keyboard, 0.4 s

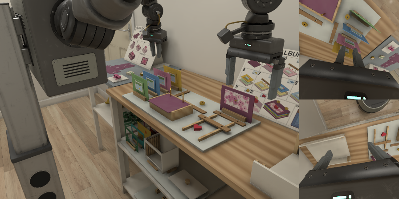R 236 225 547, 0 100 0, -54 0 84, 110. L 18 276 1141, 5 98 20, -77 -9 63, 24. Base. Camera 512, -2 41 91, 100 5 0

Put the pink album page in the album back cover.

L> d17 f32 w44 k2 q40 l4
